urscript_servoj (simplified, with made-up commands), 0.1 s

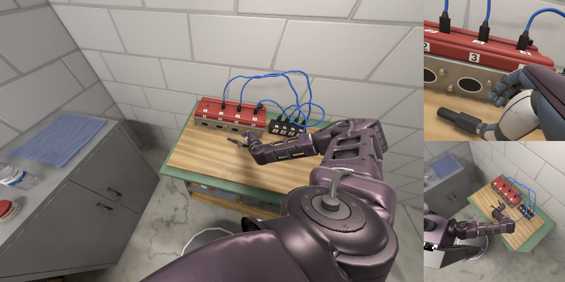R joints 58 73 -110 109 -19 -58 160, 458 -370 70, 55 15 -82, 59 -77 26, 31, tips 13 18 104, 20 61 106, 5 61 105, -8 33 56, -18 32 50. Torso joints 790. Base. Head -25 52. Camera 115 -37 644, 55 -26 -79, -43 -90 0
servoj([1.0085, 1.2809, -1.9119, 1.8969, -0.3231, -1.0180, 2.7943])
rq_move(158)
set_thumb([0.013, 0.018, 0.104])
set_index([0.020, 0.061, 0.106])
set_middle([0.005, 0.061, 0.105])
set_ring([-0.008, 0.033, 0.056])
set_little([-0.018, 0.032, 0.050])
set_torso([0.790])
set_base([0.000, 0.000, 0.0000])
set_head([-0.4430, 0.9134])

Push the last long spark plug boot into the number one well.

servoj([1.0084, 1.2819, -1.9118, 1.8988, -0.3240, -1.0188, 2.7950])
rq_move(157)
set_index([0.020, 0.062, 0.106])
set_little([-0.018, 0.032, 0.049])
